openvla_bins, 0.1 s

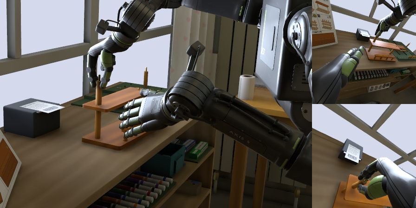R -150 -56 1338, -10 95 30, -74 -27 61, 11, tips 15 34 124, 24 58 127, 6 62 125, -10 42 56, -22 42 51. L 31 35 1089, 32 38 87, 92 8 -38, 30, tips 56 -104 74, 27 -144 97, 4 -154 102, -18 -145 97, -40 -123 85. Base. Camera 469, 6 -96 -26

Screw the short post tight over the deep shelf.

128 128 128 130 88 117 72 128 127 128 128 132 128 128 130 128 128 127 131 128 127 130 128 128 128 128 128 128 79 128 128 128 128 128 128 128 128 128 128 128 128 128 128 128 128 128 128
